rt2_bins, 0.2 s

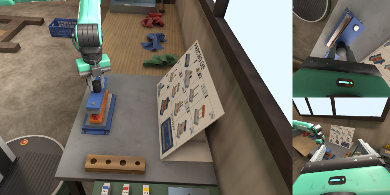R 451 -312 411, 77 62 -15, 63 -77 11, 110. L 559 59 155, 0 0 -100, 86 51 0, 32. Camera 785 -515 671, -4 72 -69, 99 11 5

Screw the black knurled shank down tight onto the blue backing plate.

0 128 128 128 128 128 128 0 128 127 128 128 128 209 147
